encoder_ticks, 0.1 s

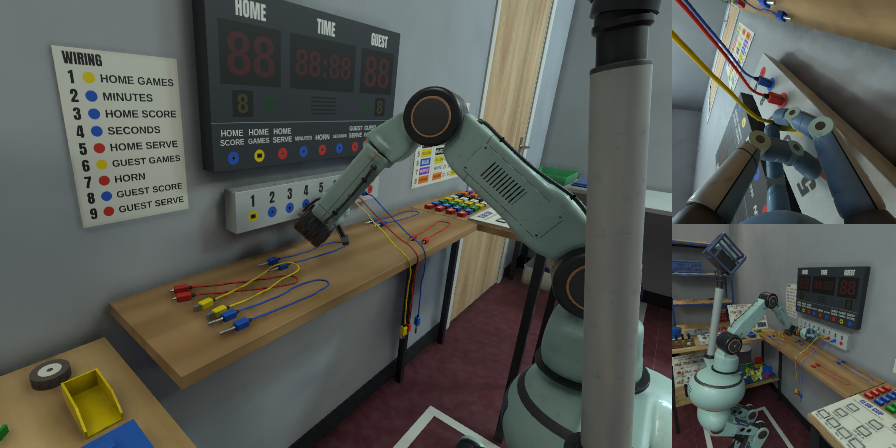R joints -15 34 98 -102 85 53, 591 -84 985, 47 -88 0, 88 47 1, 21, tips 0 28 99, 8 -10 143, -11 -10 142. Torso joints 154. Base. Camera -92 719 1262, 62 -72 -32, -74 -67 5
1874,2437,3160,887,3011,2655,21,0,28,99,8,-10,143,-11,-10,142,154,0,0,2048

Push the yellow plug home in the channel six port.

1879,2441,3148,878,3003,2649,6,0,28,99,1,-2,142,-15,0,146,154,0,0,2048
